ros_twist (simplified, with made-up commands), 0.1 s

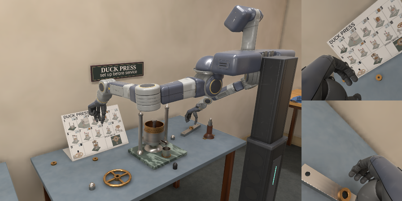R 572 -285 86, 0 1 -100, 98 20 0, 54, tips 15 12 125, 21 82 126, 4 82 125, -12 82 122, -27 84 109. L 531 503 295, 0 1 -100, -100 -5 0, 23, tips 15 -28 124, 24 -66 125, 7 -66 125, -10 -40 66, -22 -39 59. Base. Camera -512 1008 740, 74 -61 -28, -63 -78 2

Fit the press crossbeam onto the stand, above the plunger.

right_twist: {linear: {x: 0.026, y: -0.026, z: -0.059}, angular: {x: -0.05, y: -0.01, z: 0.10}}
right_gripper: {position: 0.054}
right_thumb: {thumb_x: 0.000, thumb_y: 0.000, thumb_z: 0.000}
right_index: {index_x: 0.000, index_y: 0.000, index_z: 0.000}
right_middle: {middle_x: 0.000, middle_y: 0.000, middle_z: 0.000}
right_ring: {ring_x: 0.000, ring_y: 0.000, ring_z: 0.000}
right_little: {little_x: 0.000, little_y: 0.000, little_z: 0.000}
left_twist: {linear: {x: 0.000, y: 0.000, z: 0.000}, angular: {x: 0.00, y: 0.00, z: 0.00}}
left_gripper: {position: 0.023}
left_thumb: {thumb_x: 0.000, thumb_y: 0.000, thumb_z: 0.000}
left_index: {index_x: 0.000, index_y: 0.000, index_z: 0.000}
left_middle: {middle_x: 0.000, middle_y: 0.000, middle_z: 0.000}
left_ring: {ring_x: 0.000, ring_y: 0.000, ring_z: 0.000}
left_little: {little_x: 0.000, little_y: 0.000, little_z: 0.000}
cmd_vel: {linear: {x: 0.000, y: 0.000}, angular: {z: 0.00}}
